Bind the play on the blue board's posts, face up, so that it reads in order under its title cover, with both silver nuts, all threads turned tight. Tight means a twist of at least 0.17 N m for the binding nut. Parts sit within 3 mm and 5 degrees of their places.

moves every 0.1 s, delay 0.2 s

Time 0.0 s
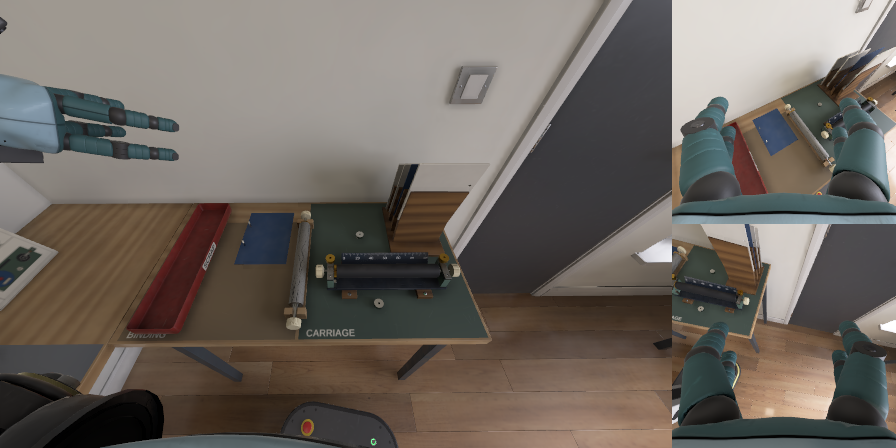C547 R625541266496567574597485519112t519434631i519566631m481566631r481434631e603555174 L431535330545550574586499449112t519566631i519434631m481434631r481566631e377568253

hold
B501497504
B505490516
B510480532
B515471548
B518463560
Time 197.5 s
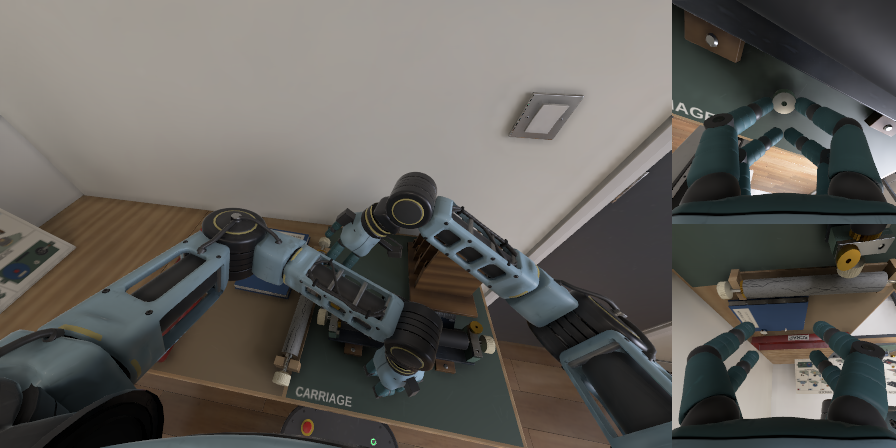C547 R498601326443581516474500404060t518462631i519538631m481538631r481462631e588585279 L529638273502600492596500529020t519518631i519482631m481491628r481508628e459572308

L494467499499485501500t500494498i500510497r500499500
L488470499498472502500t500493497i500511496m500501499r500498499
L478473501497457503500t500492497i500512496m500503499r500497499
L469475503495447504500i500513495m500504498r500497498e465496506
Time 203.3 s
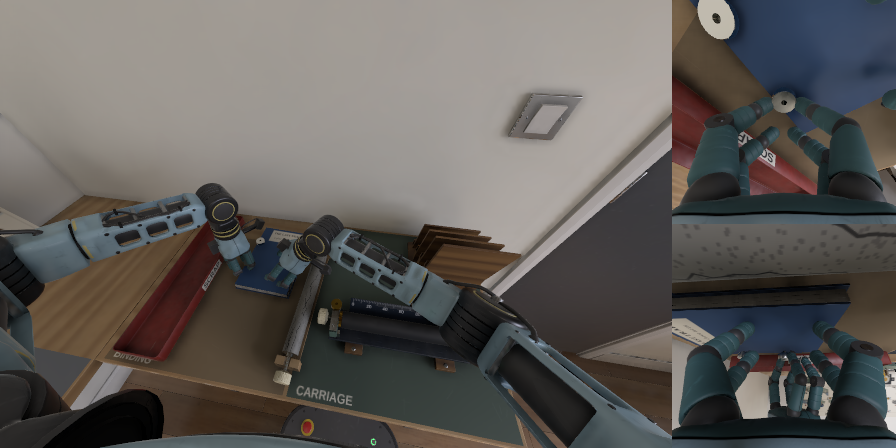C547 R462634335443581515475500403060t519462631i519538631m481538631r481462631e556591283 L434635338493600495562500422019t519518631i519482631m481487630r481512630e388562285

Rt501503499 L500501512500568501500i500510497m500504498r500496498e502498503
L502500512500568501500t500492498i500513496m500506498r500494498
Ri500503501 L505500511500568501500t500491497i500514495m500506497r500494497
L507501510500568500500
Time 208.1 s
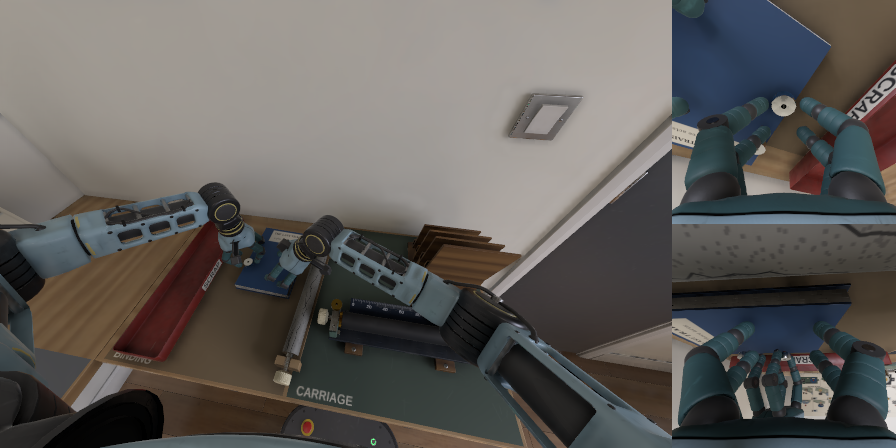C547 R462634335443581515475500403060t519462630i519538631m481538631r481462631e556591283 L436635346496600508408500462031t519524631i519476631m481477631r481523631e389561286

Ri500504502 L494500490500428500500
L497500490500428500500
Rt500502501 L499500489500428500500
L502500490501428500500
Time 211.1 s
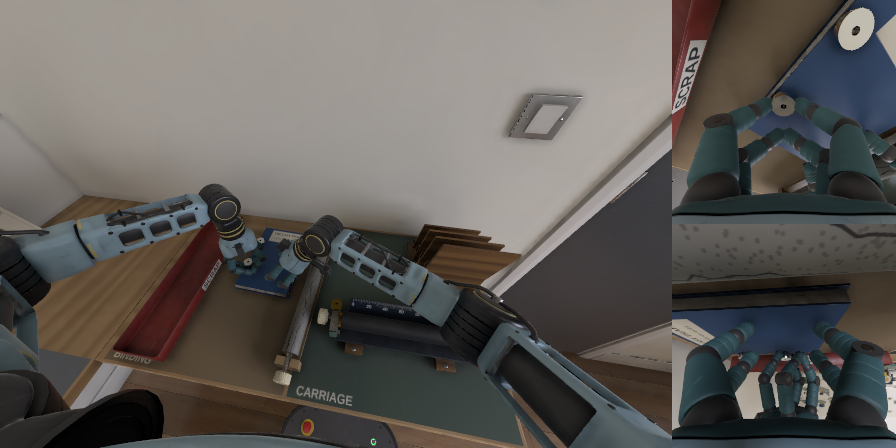C547 R462634335443581515474500403060t519462631i519538631m481538631r481462631e556591283 L440635338503600493588500548018t519517630i519482631m481494627r481505627e389563286

L499499500500505500500
L498500499500515500500
L496500498500529500500t500485494i500524490m500511494r500489494
L494500498500543500500t500486495i500523491r500489495
L492500499500553500500m500510495r500490495
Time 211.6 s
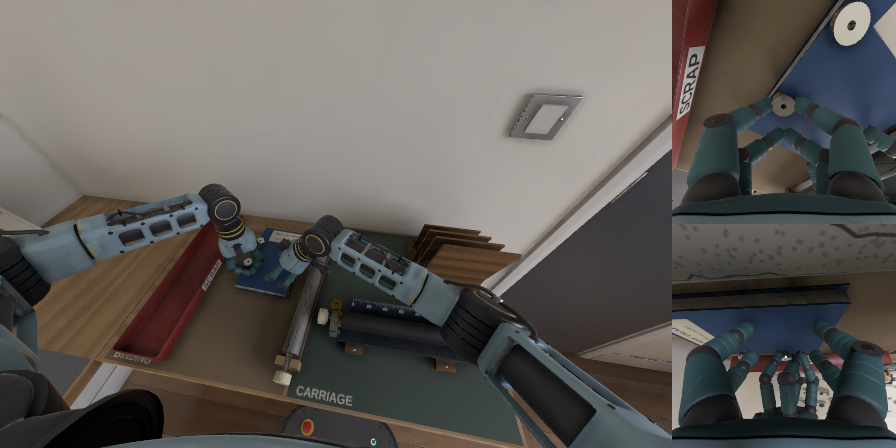C547 R462634335443581515474500403060t519462631i519538631m481538631r481462631e556591283 L440635338503600492592500538018t519517630i519482631m481494627r481505627e389563286

L491500501500558500500
L491500502500559500500i500522491r500490495
L492500504500559500500e501497502
L493500505500559501500t499487495i500521491m500508496r500491496e501494503
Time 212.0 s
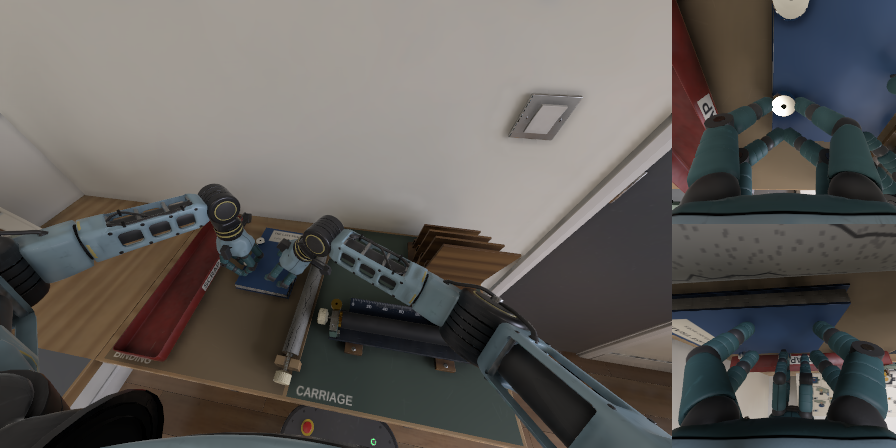C547 R462634335443581515474500403060t519462631i519538631m481538631r481462631e556591283 L437635337498600492597500477018t519517631i519482631m481494627r481506627e389563286

L494500506500559501500i500520491r500492496e501497502
L495500507500560500500e501498502
Ri500505501 L497500508499560500500t500488496i500520492
L498500509499559500500
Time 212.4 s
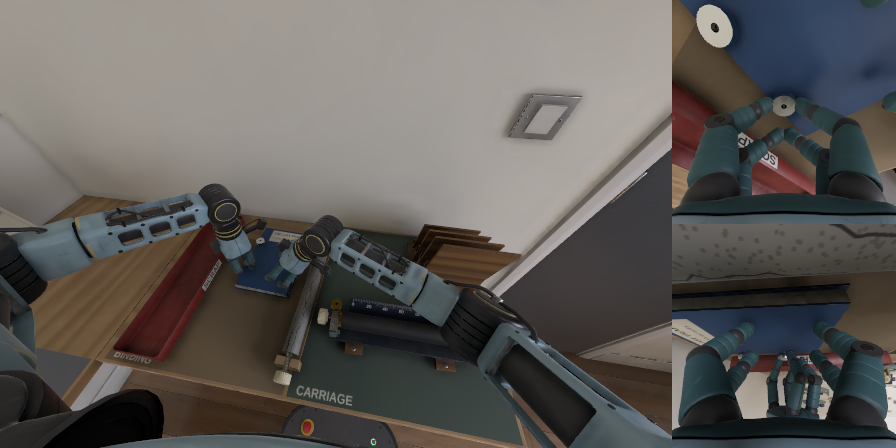C547 R462634335443581515474500403060t519462631i519538631m481538631r481462631e556591283 L434635339492600496558501419019t518517631i519482631m481494627r481506627e389562286

Rt500499501 L500500509500559500500
L501500509500559500500
L503500508500560500500
L505500508500560501500
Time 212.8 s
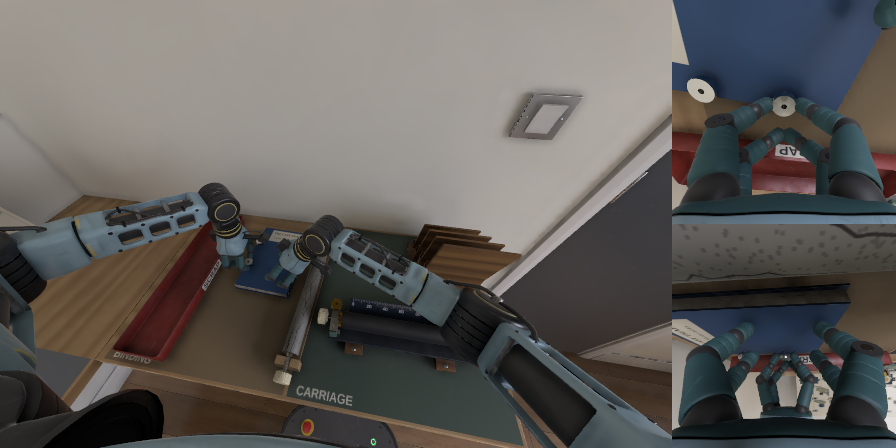C547 R463633335443581515474500403060t519462631i519538631m481538631r481462631e556591283 L434635342492600501490500401019t518517631i519482631m481494627r481506627e389562286

L506499507500560501500e501496502
L507500506500559500500i500519493m500507497r500493497e501496502
L508500505499559500500e501496502
Rt501499500 L509500503499559500500
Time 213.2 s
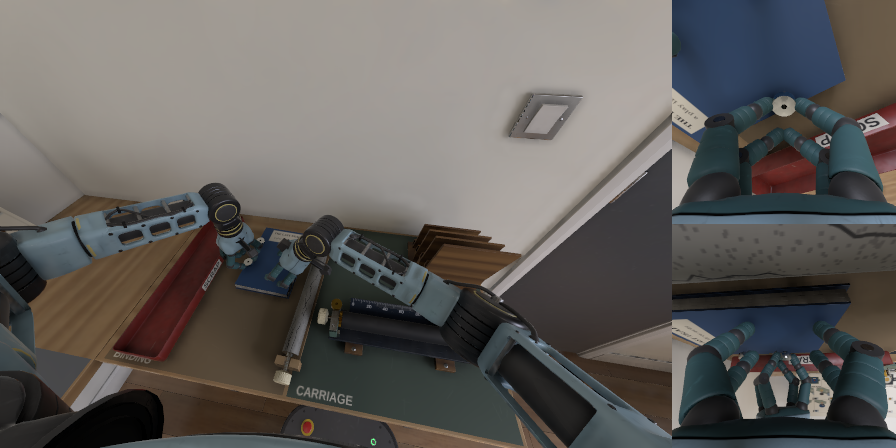C547 R463634335443581515474500403060t518462631i519538631m481538631r481462631e556591283 L435635345494600507426500432019t518517631i519483631m481494627r481506627e389562286

L509500502500559500500
L509500500500559500500
L509500498500559500500
L509500497500560500500t500489496i500518493m500506497r500494497
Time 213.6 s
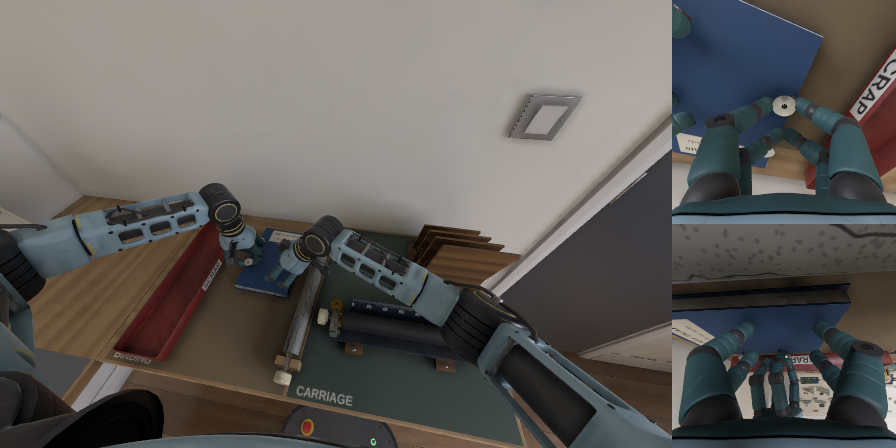C547 R463634335443581515474500403060t518462631i519538631m481538631r481462631e556591283 L438635346499600509400500497019t519517631i519483631m481494628r481506628e389561287

L509500495500560500500
L507500494500560500500e501497502
L506500493500559500500
L505500492500559501500
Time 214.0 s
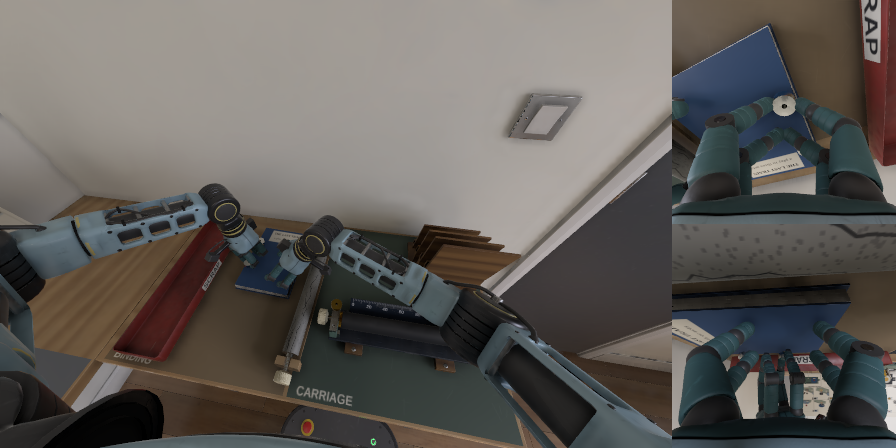C547 R462634335443581515474500403060t519462631i519538631m481538631r481462631e556591283 L441635345505600507423500564019t519518631i519483631m481494628r481506628e389561286

Ri500505500 L503500491500559501500
L502500491500559500500
L500500491499559500500
L499499492499554500500
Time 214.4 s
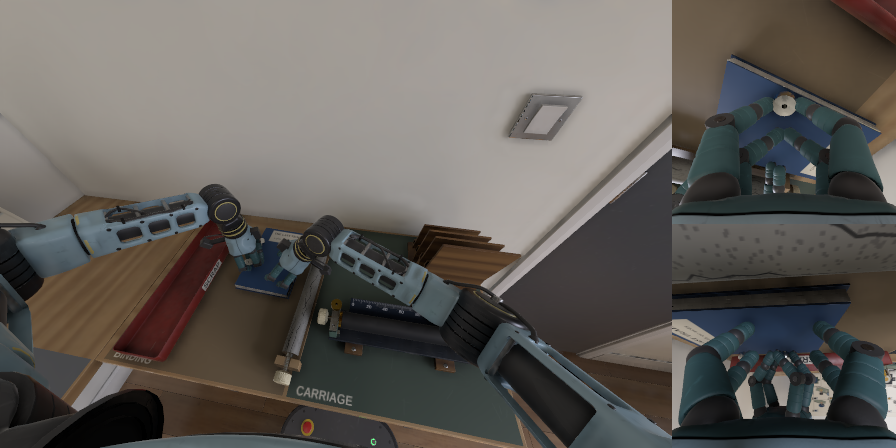C547 R462634335443581515474500403060t518462631i519538631m481538631r481462631e556591283 L443635342507600502484499599019t519518631i519483631m481494628r481506628e389560287

Rt501498501i500505501 L498500493500545500500
L498500496500531500500e500496501
hold
L500499499500506500500
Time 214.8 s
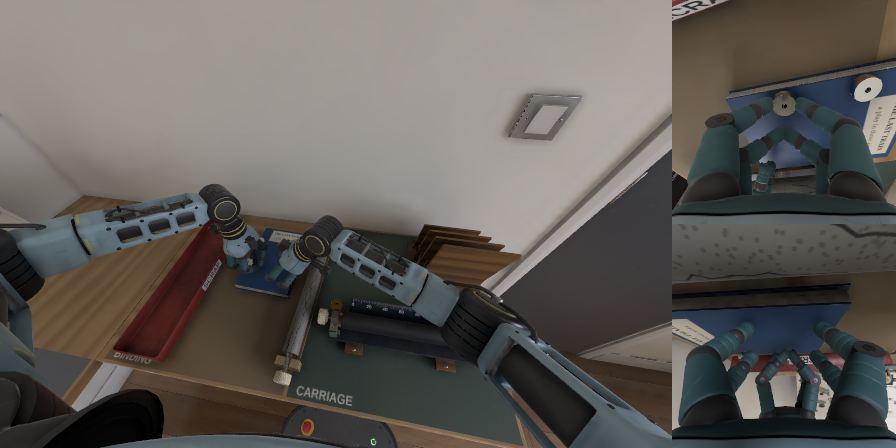C547 R462634335443581516474500403060t519462631i519538631m481538631r481462631e556591283 L442635340507600497544500590019t519518631i519483631m481494628r481506628e389560287

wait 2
Rt501498500 Lt500491497i499513495m500505498r500495498
Lt500497499i500505498m500502499r500498499
Lt500501500i500499500m500499500r500501500
Lt500503500i500497500m500497500r500503500
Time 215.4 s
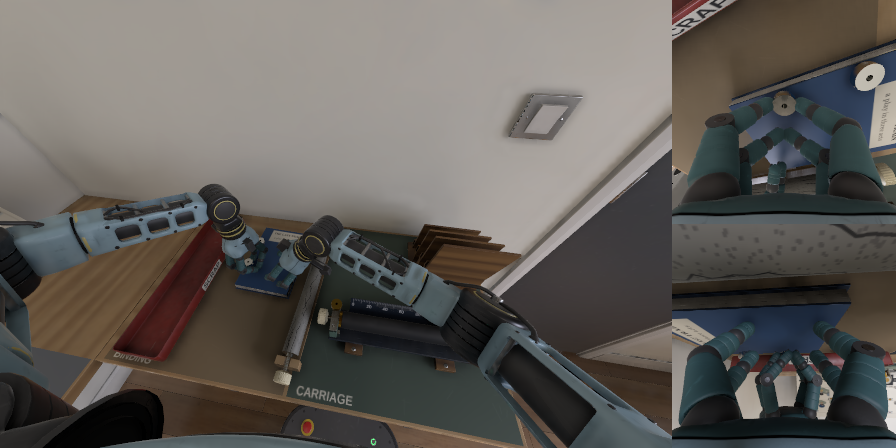C547 R462634335443581516474500403060t519462631i519538631m481538631r481462631e556591283 L442635339507600496552500585020t519518631i519482631m481494628r481506628e389559287

Lt500505500i500495500m500495500r500505500
Lt500506500i500494500m500488502r500512502
Lt500504500i500496500m500487503r500513503
Ri500505501 Lt500501500
L501501501500498500500t500499500m500493502r500507502
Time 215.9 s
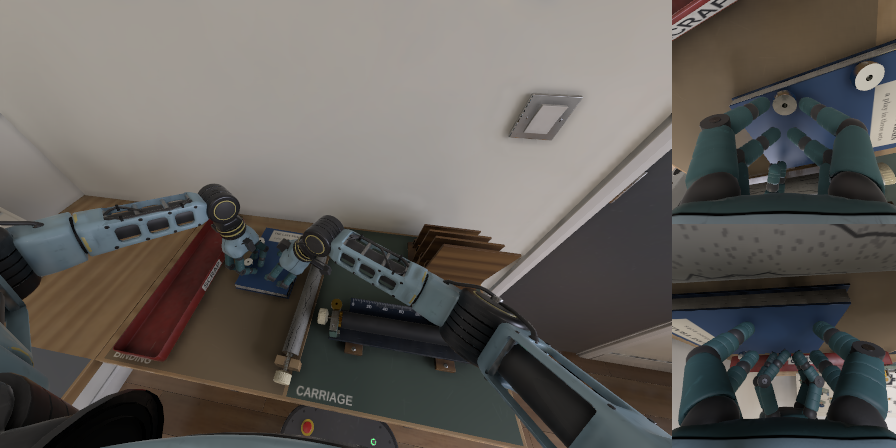C547 R462634335443581515474500403060t519462631i519538631m481538631r481462631e556591283 L442635339507600496552500585031t519524631i519477631m481486629r481514629e389559287

Ri500505502 L501500502500489500500i500501500
L502500504500476500500
Ri500506502 L502500506500458500500
L502500508500444500500m500499500r500501500
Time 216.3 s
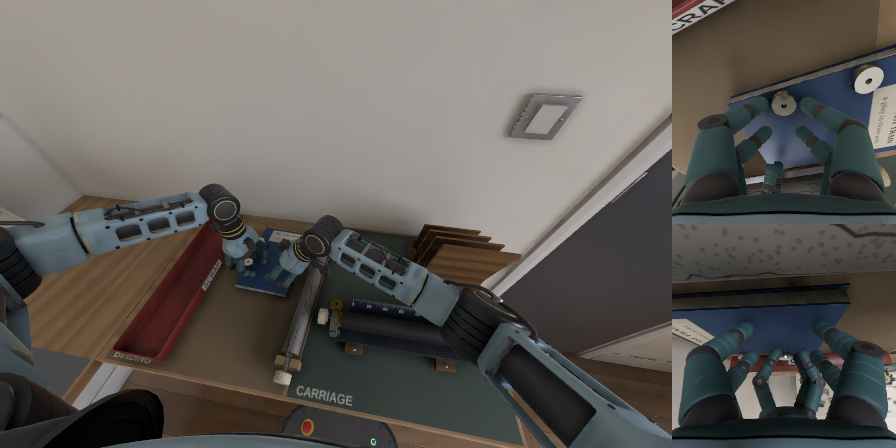C547 R462634335443581515474500403060t519462631i519538631m481538631r481462631e556591283 L442635340507600497546500589032t519524631i519476631m481478631r481522631e389559287

Ri500506501 L501500509500436500500
L499500510500433500500
L497500510500432500500
L494501508500432500500e500500500
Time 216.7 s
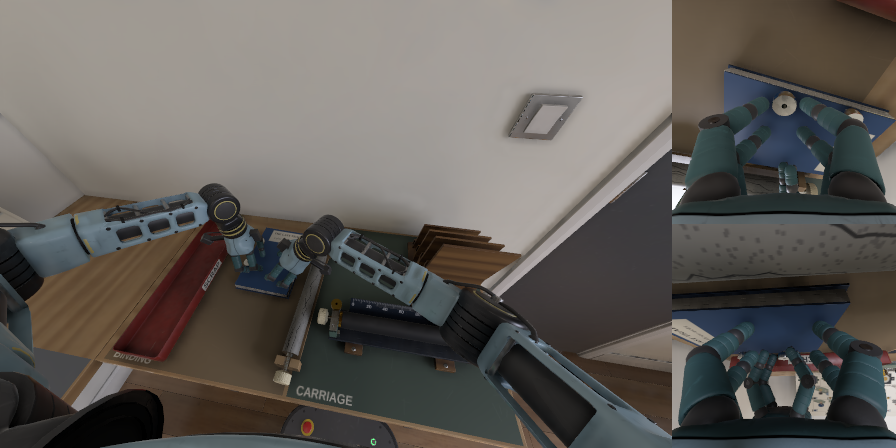C547 R462634335443581515475499403060t519462631i519538632m481538631r481462631e556591283 L443635343508600502482500598031t519524631i519477631m481477631r481523631e389560287

L493500507501432500500e500499500
L492500505501432500500e500499500
Ri500507500 L491500503500432500500e500501500
L490500501500432500500e500501500
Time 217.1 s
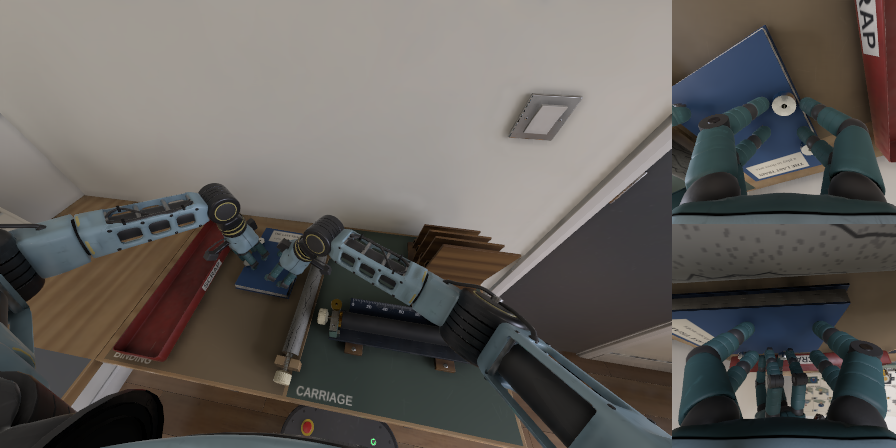C547 R462634335443581515475499403060t519462631i519538632m481538631r481462631e556591283 L441635346504600507416499554031t519524631i519477631m481477631r481523631e389561287

L490500500500432500500e500501500
Rt501499501 L491500498501432500500
L491500496501432500500
L492500494501432500500
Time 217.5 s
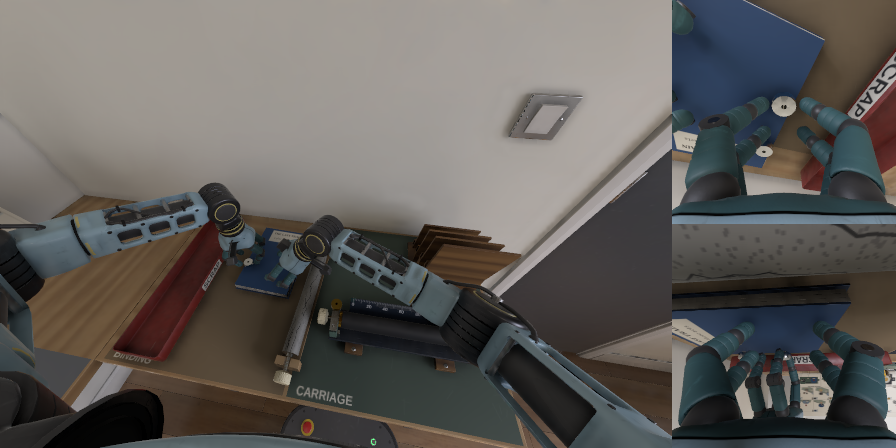C547 R462634335443581515475500403060t519462631i519538631m481538631r481462631e556591283 L437635346497600508403500474031t519524631i519477631m481477631r481523631e389561287

L494500492500432500500
L496500491500432500500e501501501
L498500491500432500500e501498502
L499500490500432500500
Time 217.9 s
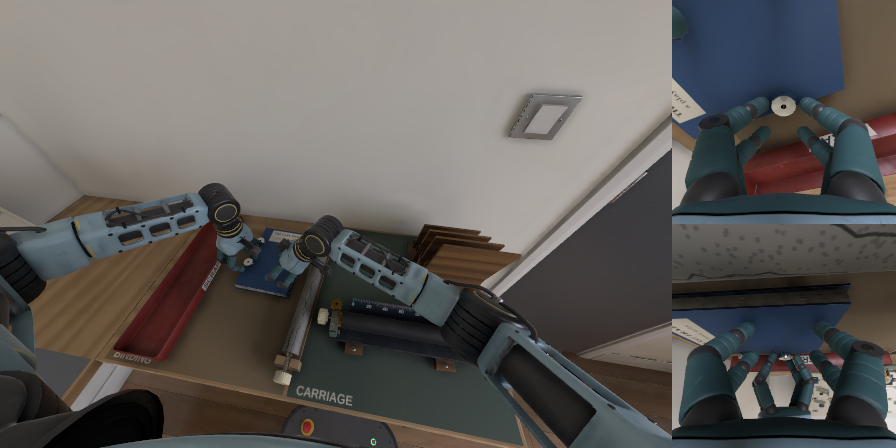C547 R462634336443581516474500403060t519462631i519538631m481538631r481462631e556591283 L434635344492600504453500412031t519524631i519477631m481477631r481523631e389562286

L501500490500432500500
L503500490500432500500
Rt500498500 L505500491501432500500
L507500492501433500500
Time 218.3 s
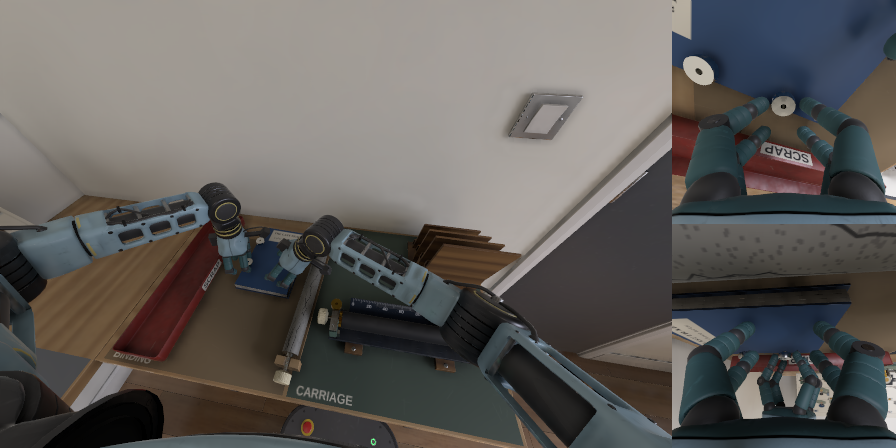C547 R462633335443581516474500403060t519462631i519538631m481538631r481462631e556591283 L434635340492600497533500406031t519524631i519477631m481477631r481523631e389561287

L508500494501433500500
L509500496500432500500e500500500
L510501498500432499500
L510500500500434499500
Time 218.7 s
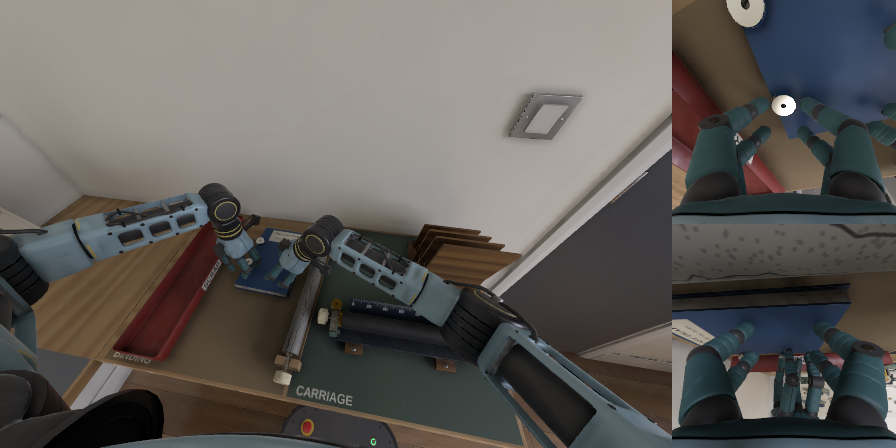C547 R462633335443581515474500403060t518462631i519538631m481538631r481462631e556591283 L436635338496600493591501459031t519524631i519477631m481477631r481523631e389563286

Ri500506501 L509500501500443500500
Rt501498500 L507500501500456500500
L504500501500474500500
L502500500500488500500
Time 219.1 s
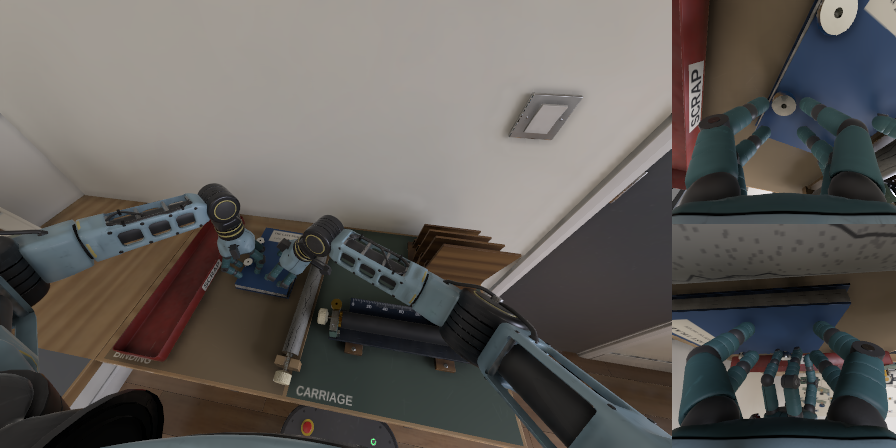C547 R462634335443581515474500403060t518462631i519538631m481538631r481462631e556591283 L440635338502600492594500533031t519524631i519477631m481477631r481523631e389563286

Rt501498501
L500500500
hold
hold
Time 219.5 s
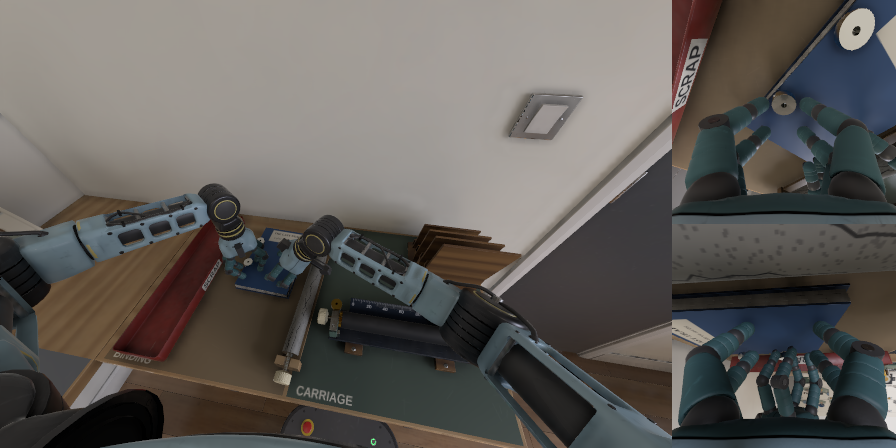C547 R462634335443581515474500403060t518462631i519538631m481538631r481462631e556591283 L440635338504600493588500548031t519524631i519477631m481477631r481523631e389564286

hold
L500501500
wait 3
Lt500495500i500506500m500505500r500495500
hold
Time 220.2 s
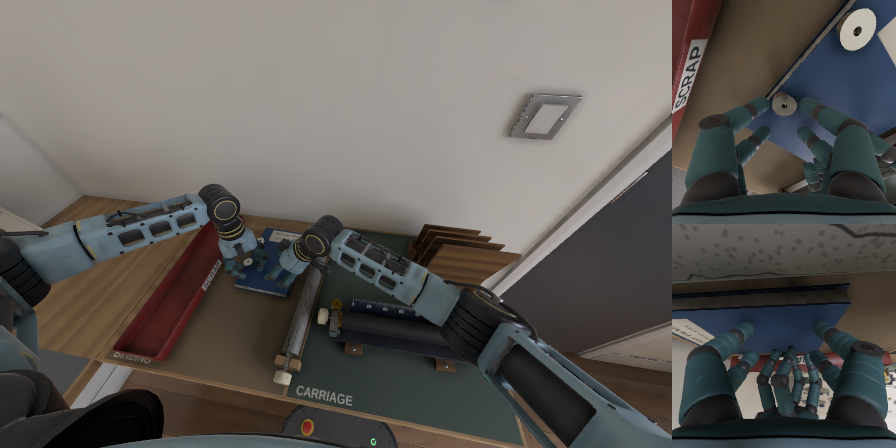C547 R462634335443581515474500403060t519462631i519538631m481538631r481462631e556591283 L440635338504600493588500548031t519524631i519477631m481477631r481523631e389564286

Lt500495500i500506500m500505500r500495500
Lt500495500i500505500m500506500r500495500
L500501501t500496499i500507498m500506498r500494498
Lt500489495i500519492m500517493r500483493
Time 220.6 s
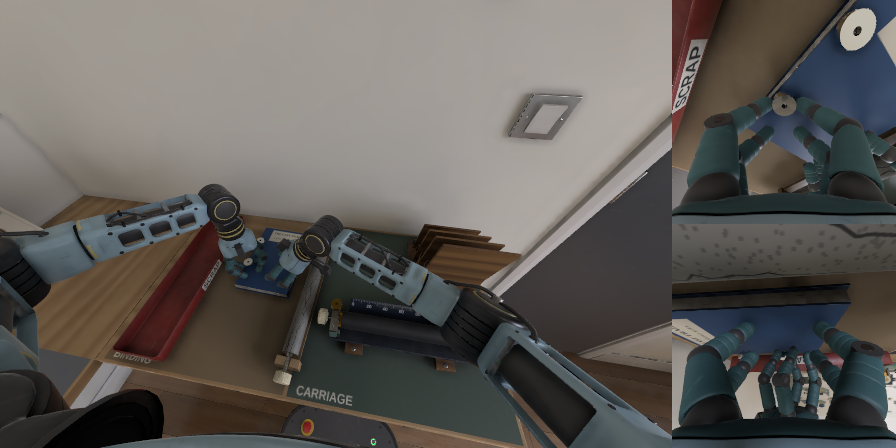C547 R462634335443581515474500403060t519462631i519538631m481538631r481462631e556591283 L440635338504600493588500548022t519519631i519481632m481481631r481519631e389564286

Lt500482492i500529485m500525487r500475487
Rt501498500 Lm500521489r500479489
Ri500507501 Lt500482493i500528486m500514493r500486493
Lt500483493i500527487
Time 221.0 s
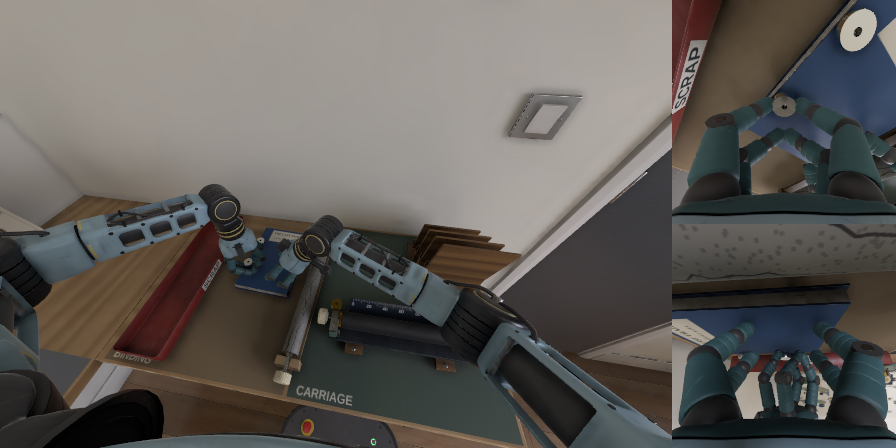C547 R462634336443581515474500403060t519462631i519538631m481538631r481462631e556591283 L440636338504600493588500548018t519517630i519483631m481495626r481506626e389564286

L500500500500502500500m500513493
L499500499500510500500m500512494r500488494
L497500499500521500500t500484494i500526488
L495500499500536500500
L493500499500548500500i500525488m500511494r500489494e500496501
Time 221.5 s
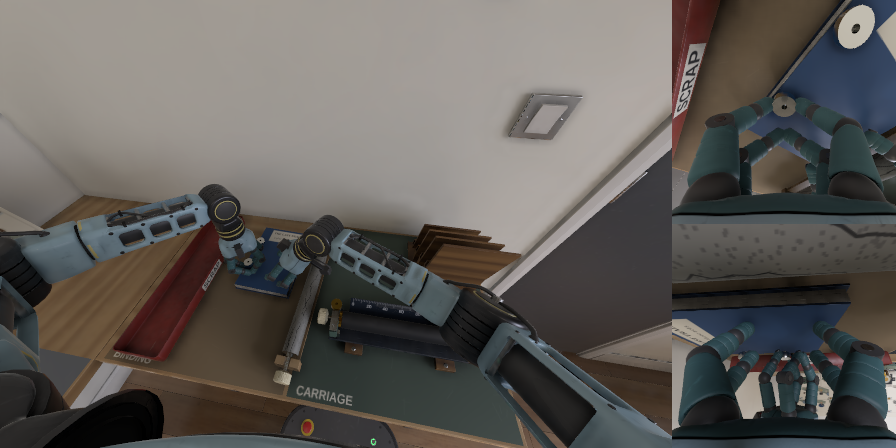C547 R462634335443581515474500403060t519462631i519538631m481538631r481462631e556591283 L440636338503600493591500542018t519517630i519483631m481495627r481506627e389564286

L492500500500556500500t500485494
L492500501500559500500i500525489r500489495
L492500503500560500500m500510495
L493499504500560500500
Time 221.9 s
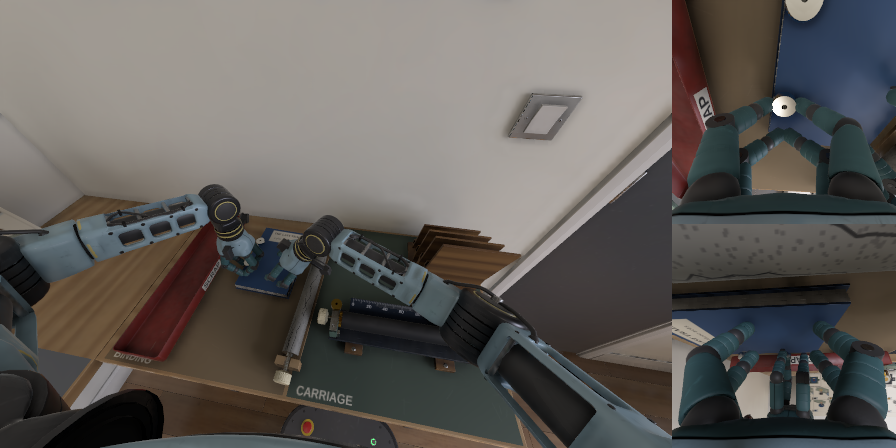C547 R462634335443581515474500403060t519462631i519538631m481538631r481462631e556591283 L437636337499600492599500486018t519517630i519483631m481495627r481506627e389563286

L494499506500559501500
L495499507500559501500
L496500508500559500500e501497502
L497500508499560500500e500494502
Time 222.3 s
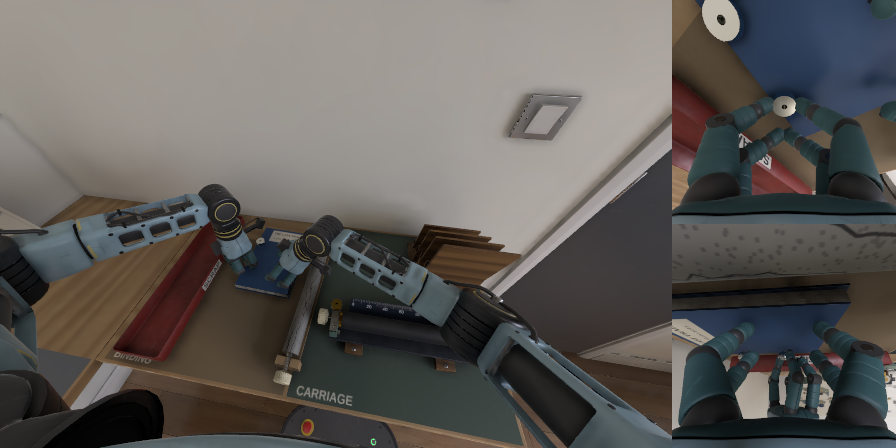C547 R463634335443581515474500403060t519462631i519538631m481538631r481462631e556591283 L435636339493600495565501424018t519517630i519483631m481494627r481506627e389563286

L499500509499560500500t500486495i500524489m500510495r500490495
Ri500508500 L501500509500559500500
L502500509500559500500
L504500508500559500500
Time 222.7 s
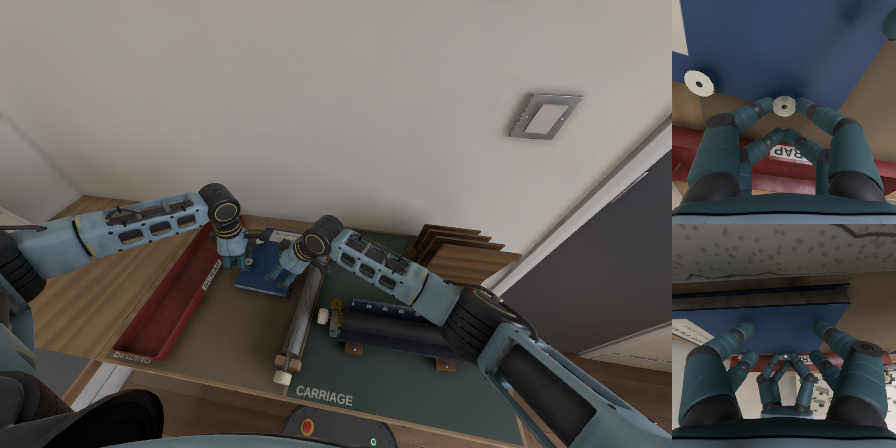C547 R462633335443581515474500403060t519462631i519538631m481538631r481462631e556591283 L433635342491600500499500400018t519518630i519483631m481494627r481506627e389561287

L505500507500560501500i500523490m500509495r500491495
L507500506500560501500
Ri500507501 L507500505499559500500
L508500504499559500500e501496502
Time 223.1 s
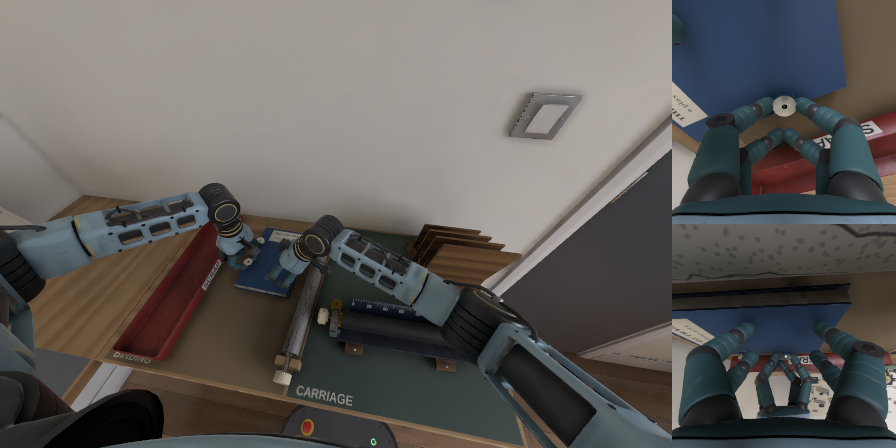C547 R462633335443581515474500403060t519462631i519538631m481538631r481462631e556591283 L435635345493600506433500425018t519518630i519483631m481494627r481506627e389561286

L509500503499559500500
L509500501500560501500
Rt501497501 L509500499500560500500
L509500497500560500500
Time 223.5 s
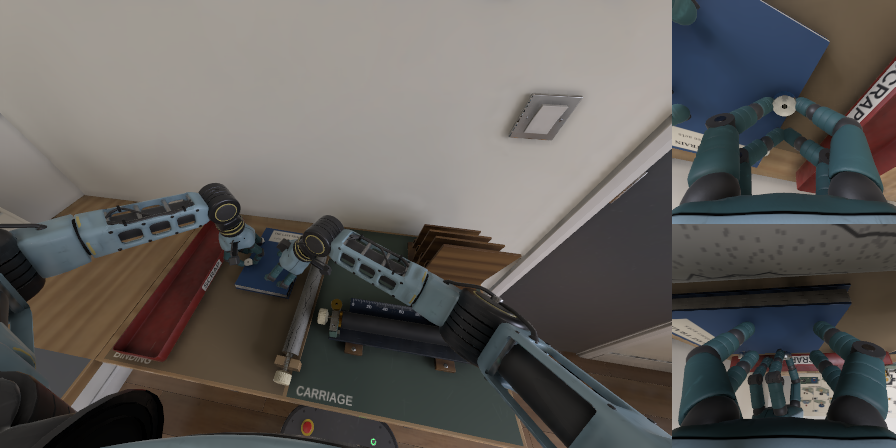C547 R462634335443581515474500403060t519462631i519538631m481538631r481462631e556591283 L438636347499600508401500488018t519518630i519483631m481494627r481506627e389561287

L508500496500559500500
Ri500507501 L507500495500559501500
L506500494500559501500
L505500493500560500500e501497502
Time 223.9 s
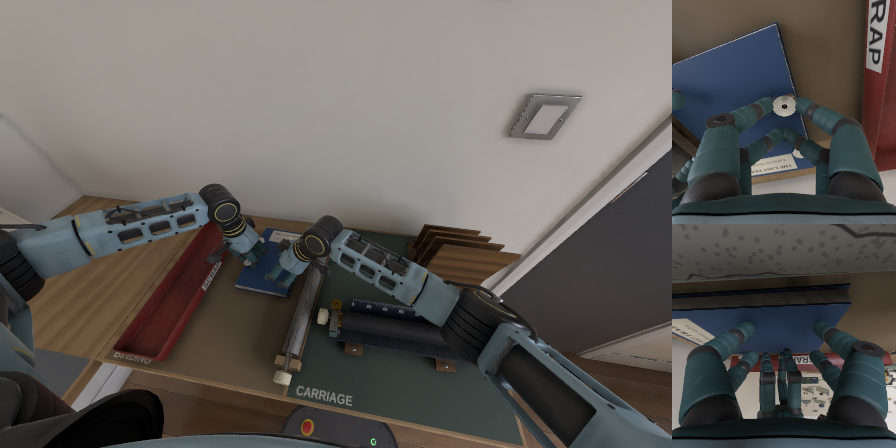C547 R462634335443581516474500403060t519462631i519538631m481538631r481462631e556591283 L441636346505600507417500556018t519518630i519483631m481494627r481506627e389561287

L504500492500560500500
L502500491500560500500
L501500491500559500500
L499500492500558500500
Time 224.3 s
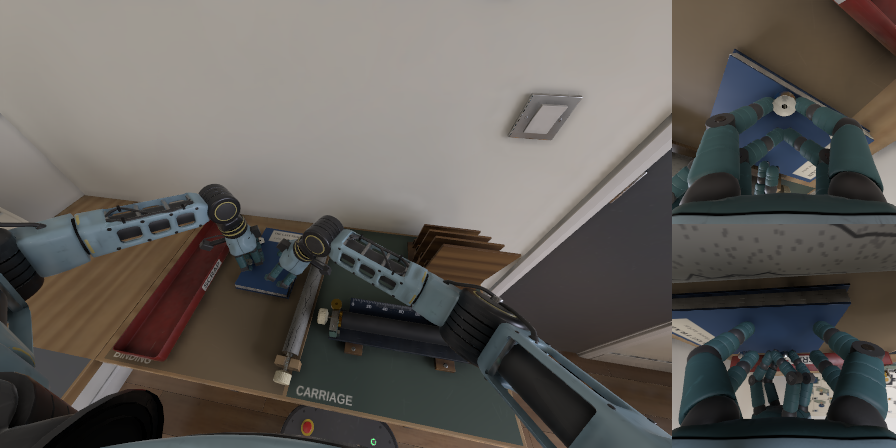C547 R462634335443581516474500403060t519462631i519538631m481538631r481462631e556591283 L443636343508600502475500597018t519518631i519483631m481494627r481506627e389560287

L498500493500549500500
L498500495500538500500
L499500497500523500500
hold
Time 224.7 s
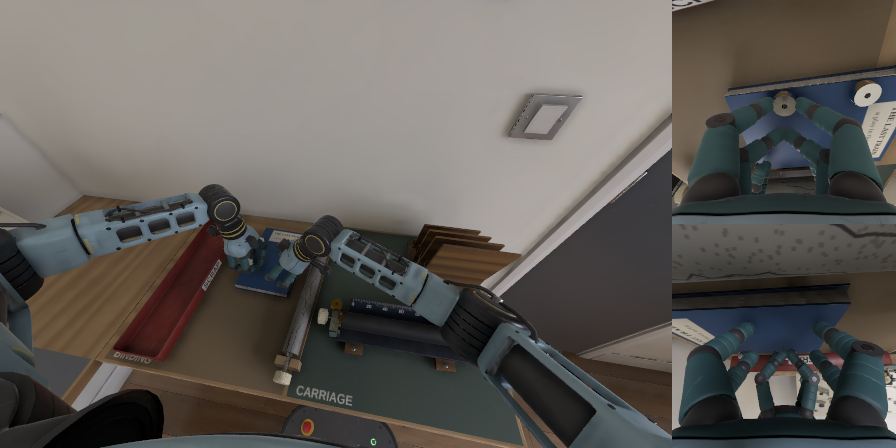C547 R462634335443581515474500403060t519462631i519538631m481538631r481462631e556591283 L442636340507600497539500592018t519518631i519483631m481494627r481506627e389560287

hold
Rt500497500
hold
Lt500490497i500517493m500507497r500494497
Lt500496499i500506498m500502499r500498499
Rt501497500 Lt500501500i500499500m500499500r500501500
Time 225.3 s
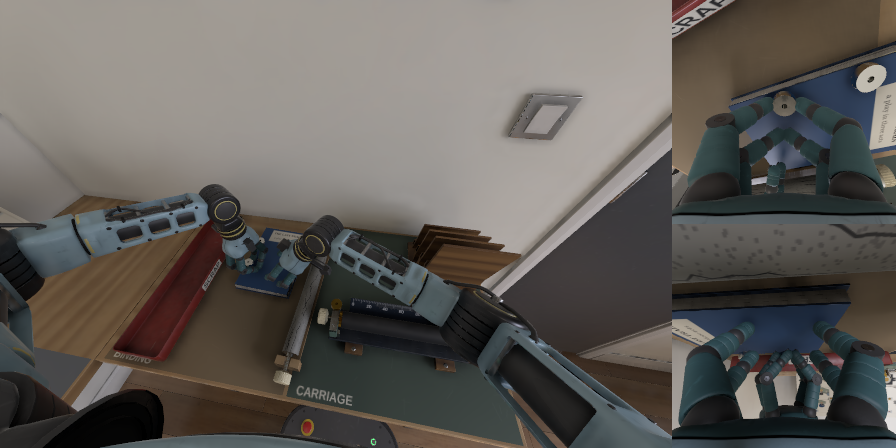C547 R462634335443581515474500403060t518462631i519538631m481538631r481462631e556591283 L442636339507600496552500586018t519518631i519483631m481494627r481506627e389560287

Lt500503500i500497500m500497500r500503500
Ri500508501 Lt500505500i500495500m500495500r500505500
L500500500t500507500i500494500m500489502r500511502
Lt500503500m500488503r500512503
Li500498500m500489503r500511503
L500500500500498500500m500493502r500508502
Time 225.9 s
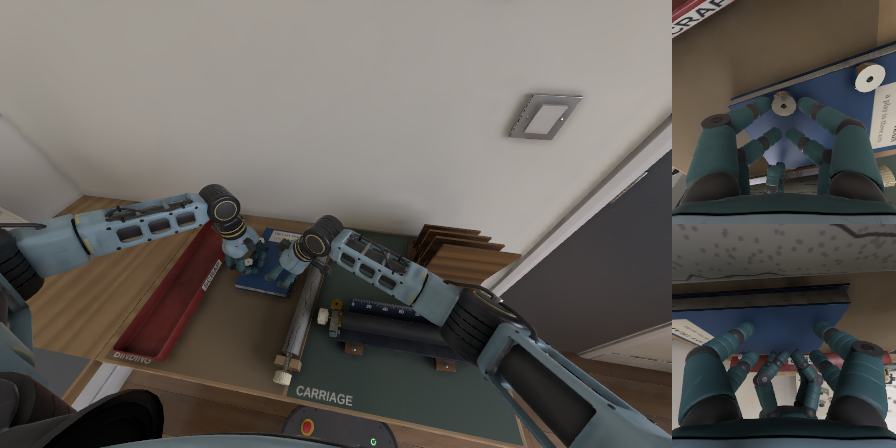C547 R462634335443581515474500403060t518462631i519538631m481538631r481462631e556591283 L442635339507600496552500586029t519523631i519478631m481489628r481511628e389560287

L501500502500489500500m500495501
L502500503500476500500e501496502
L503500506500459500500
Rt501498501 L502500508500445500500
